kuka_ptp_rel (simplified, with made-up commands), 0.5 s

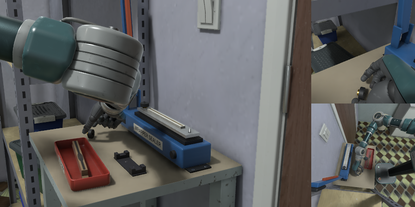R joints 71 37 -98 95 -74 25 -168, 488 76 35, -39 51 -76, 78 62 2, 22, tips 15 21 124, 15 73 125, 6 44 74, -10 40 66, -21 39 59. Torso joints 715. Base. Camera 117 -815 350, 53 81 -26, 84 -55 -1

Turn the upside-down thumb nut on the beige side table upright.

PTP_REL {A1 -4.49, A2 -0.38, A3 4.15, A4 -2.11, A5 -0.83, A6 2.28, A7 -2.96}
GRIP(22.6)
SET_torso({t1 0.8})
